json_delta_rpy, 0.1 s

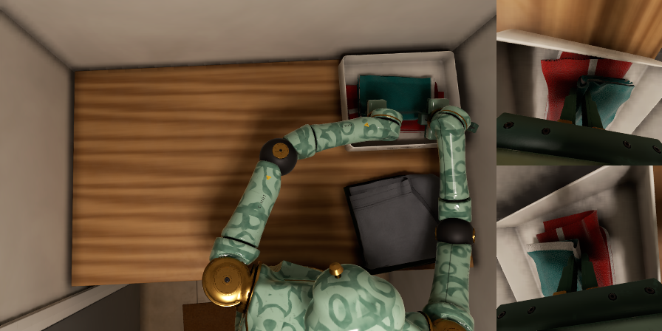R 714 -191 858, 39 -4 -92, -88 -30 -37, 9. L 661 -25 855, 38 0 -93, 88 32 36, 10. Base. Camera 251 234 2025, 13 4 -99, 29 -96 0

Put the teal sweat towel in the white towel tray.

{"right": {"position": {"x": -0.3, "y": 0.0, "z": -0.3}, "grip": 0.05}, "left": {"grip": 0.06}}
